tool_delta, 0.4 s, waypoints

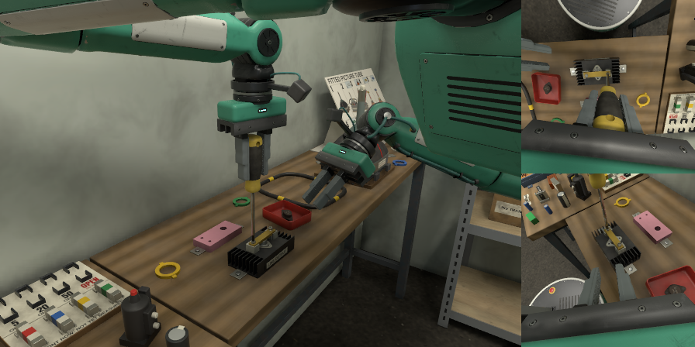R 105 311 677, -65 64 -41, -53 1 85, 24. L -14 225 611, 0 100 -1, -76 -1 -65, 31. Camera 414, 0 35 94, 100 0 0

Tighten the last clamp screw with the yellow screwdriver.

R500500500 L501500496501498489469
